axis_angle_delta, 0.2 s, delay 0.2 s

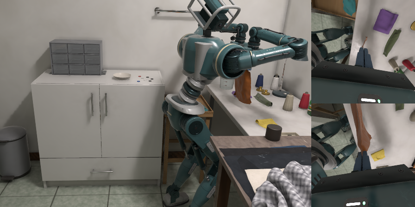R 297 -64 1042, -5 1 -100, 95 -30 -5, 2. L 365 150 1042, -4 1 -100, 96 -27 -4, 1. Base. Camera -842 -1400 1416, 36 87 -35, 93 -37 4

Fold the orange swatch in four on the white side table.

right position: -5.6 1.8 -0.5; rotation: 0.29 0.96 0.02 5.3; gripper: 0.0
left position: -5.5 2.2 -0.5; rotation: 0.28 0.84 0.46 6.2; gripper: 0.0
base: 0.0 0.0 0.0
